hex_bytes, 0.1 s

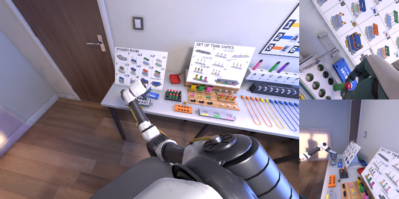R -18 579 538, 27 96 6, -3 -5 100, 3, tips 16 34 124, 16 60 125, 6 45 63, -10 43 56, -22 41 51. Base. Head -32 47. Camera 646, 1 75 66, 100 -2 0

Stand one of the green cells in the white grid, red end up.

800807809800800800FFF800800800800800800800800800800800800800800800800800800800800
